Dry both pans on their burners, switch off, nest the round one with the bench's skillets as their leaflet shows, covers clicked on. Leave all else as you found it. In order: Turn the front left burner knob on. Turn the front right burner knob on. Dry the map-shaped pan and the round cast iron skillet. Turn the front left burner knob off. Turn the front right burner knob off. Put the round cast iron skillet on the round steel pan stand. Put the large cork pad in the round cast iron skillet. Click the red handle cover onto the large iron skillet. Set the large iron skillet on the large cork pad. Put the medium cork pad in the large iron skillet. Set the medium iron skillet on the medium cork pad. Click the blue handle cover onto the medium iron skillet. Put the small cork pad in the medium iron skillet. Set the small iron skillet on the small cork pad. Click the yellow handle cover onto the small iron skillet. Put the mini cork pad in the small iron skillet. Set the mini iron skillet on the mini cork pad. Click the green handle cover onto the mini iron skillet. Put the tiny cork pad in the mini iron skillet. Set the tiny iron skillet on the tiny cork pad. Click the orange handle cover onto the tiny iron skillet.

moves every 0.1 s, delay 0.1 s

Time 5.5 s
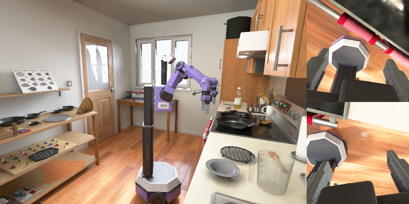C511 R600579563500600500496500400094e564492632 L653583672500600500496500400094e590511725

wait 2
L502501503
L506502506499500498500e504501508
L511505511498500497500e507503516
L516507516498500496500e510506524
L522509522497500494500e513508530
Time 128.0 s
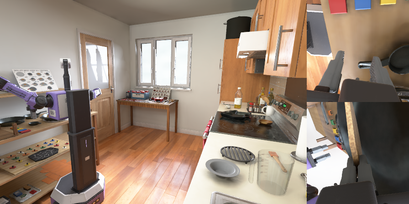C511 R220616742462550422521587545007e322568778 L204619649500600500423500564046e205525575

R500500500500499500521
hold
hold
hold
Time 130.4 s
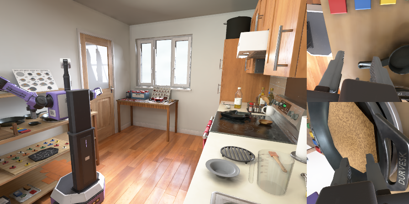C511 R229621753467566432528575560028e327565778 L204619649500600500423500564046e205525575

R530461502
R523471501
R514483500
hold
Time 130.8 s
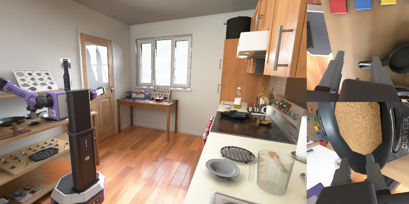C511 R236612754467566432528575560028e335563777 L204619649500600500423500564046e205525575

hold
hold
hold
B500500501
B501500511
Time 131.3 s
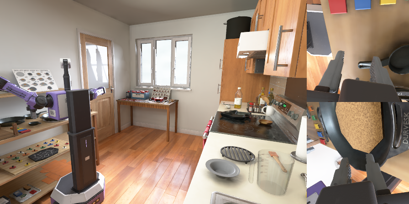C511 R237611754468566432527576560028e337563776 L204619649500600500423500564046e205525575

B503500528
R498500499 L499501499 B504500546
L498501498 B505500557
B505500559
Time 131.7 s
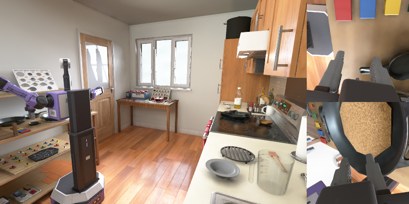C511 R226611748474565429522576562028e319563780 L202619641500600500417500556046e212525564

B504500552
B503500538
B502500519
hold
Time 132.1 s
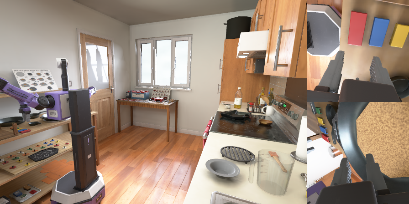C511 R211611737484566426514575564028e303563781 L202619627500600500411500545046e220526555

R501500502 L501500502
hold
L500500500
hold
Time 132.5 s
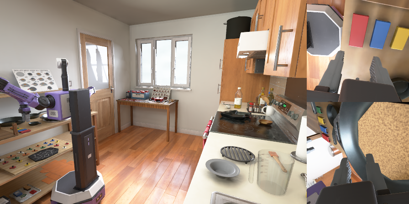C511 R210611736484566426513576564028e302563781 L202619627500600500410500544046e221525555

hold
hold
R498501500507498500500 L500508497
R495502500514495500500 L499517493500499500500
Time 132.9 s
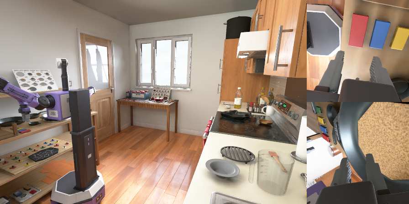C511 R210611737484566427513575565028e302563781 L202619627500600500410500544046e221526555

R493503500519493500500 L498524490
R491504500522492500500 L497527489e492511498
R491504500523492501500 L497527490500499500500e491512498
R492503501523491501500 L498527491e491513499
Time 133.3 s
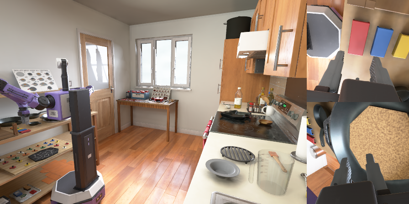C511 R208612737490581442507559581028e296559780 L201627624500600500410500543046e218528554

R492503501523491501500 L498526492e491512500
R492503502523491501500 L498526492e491511501
R491502502523492501500 L498524494e491509503
R491502502523492501500 L499522496e491508505
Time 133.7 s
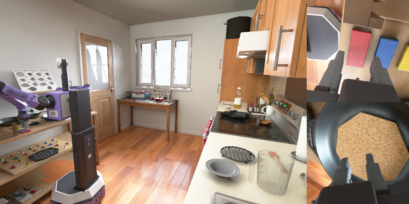C511 R206613737494593463498537593028e290554778 L201635621500600500410500543046e215532554

R491501502523492501500 L499519498e491507506
R491501502523492501500 L500517499e492506506
R491501502523492501500 L500515500e492506505
R491501502523492500500 L501514500e493506505
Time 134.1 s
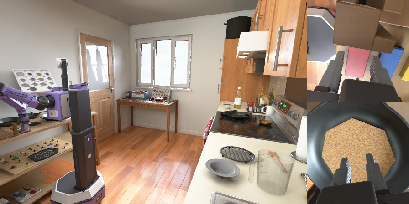C511 R203613738495598483490516598028e285550776 L201640621500600500410500543046e213533556

R491501502523491500500 Le495505503
R491500502523491501500 L500505500
R491500502523492501500
R491499502522492501500
